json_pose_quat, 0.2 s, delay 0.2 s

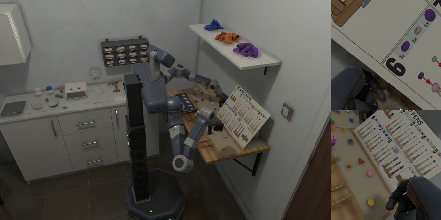R 320 -291 1066, 0 0 -100, 87 49 0, 13, tips 17 27 106, 18 66 108, 6 43 74, -10 40 66, -21 39 59. L 657 160 894, 0 1 -100, -94 34 1, 10, tips 17 -29 106, 17 -65 108, 6 -43 74, -10 -40 66, -21 -39 60. Base. Camera -297 -1358 2062, 23 79 -57, 96 -28 0
{"right": {"position": [0.320, -0.291, 1.066], "rotation": [0.000, -0.503, -0.864, -0.001], "gripper": 0.013, "thumb": [0.017, 0.027, 0.106], "index": [0.018, 0.066, 0.108], "middle": [0.006, 0.043, 0.074], "ring": [-0.010, 0.040, 0.066], "little": [-0.021, 0.039, 0.059]}, "left": {"position": [0.657, 0.160, 0.894], "rotation": [0.000, -0.573, 0.819, 0.005], "gripper": 0.010, "thumb": [0.017, -0.029, 0.106], "index": [0.017, -0.065, 0.108], "middle": [0.006, -0.043, 0.074], "ring": [-0.010, -0.040, 0.066], "little": [-0.021, -0.039, 0.060]}, "base": [0.000, 0.000, 0.000]}

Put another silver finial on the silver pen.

{"right": {"middle": [0.006, 0.044, 0.073]}, "left": {"position": [0.655, 0.155, 0.879], "rotation": [0.000, -0.573, 0.819, -0.001], "little": [-0.021, -0.040, 0.060]}}
